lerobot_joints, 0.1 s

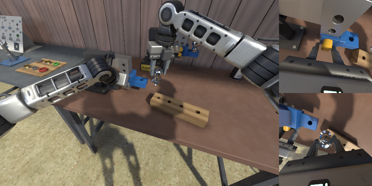R joints 89 26 -71 75 84 -103 -140, 540 -133 170, 7 7 -100, 13 -99 -6, 45. L joints 70 25 -72 94 43 -68 -136, 582 24 91, 63 -28 -73, -41 -91 0, 40. Torso joints 334. Base. Camera 124 -9 416, 76 -8 -65, -11 -99 0
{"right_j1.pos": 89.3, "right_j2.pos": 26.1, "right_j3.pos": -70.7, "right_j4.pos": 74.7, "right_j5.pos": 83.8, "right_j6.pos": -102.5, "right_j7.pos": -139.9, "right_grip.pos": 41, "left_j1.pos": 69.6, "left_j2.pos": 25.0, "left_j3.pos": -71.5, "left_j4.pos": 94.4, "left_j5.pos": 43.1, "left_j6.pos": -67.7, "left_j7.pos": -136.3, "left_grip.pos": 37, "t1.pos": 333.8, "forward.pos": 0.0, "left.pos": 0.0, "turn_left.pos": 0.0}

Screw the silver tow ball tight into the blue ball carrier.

{"right_j1.pos": 89.7, "right_j2.pos": 25.5, "right_j3.pos": -70.7, "right_j4.pos": 73.8, "right_j5.pos": 83.8, "right_j6.pos": -102.7, "right_j7.pos": -140.1, "right_grip.pos": 32, "left_j1.pos": 69.6, "left_j2.pos": 25.5, "left_j3.pos": -71.4, "left_j4.pos": 95.3, "left_j5.pos": 42.9, "left_j6.pos": -67.7, "left_j7.pos": -136.0, "left_grip.pos": 37, "t1.pos": 334.0, "forward.pos": -0.1, "left.pos": 0.0, "turn_left.pos": 0.0}
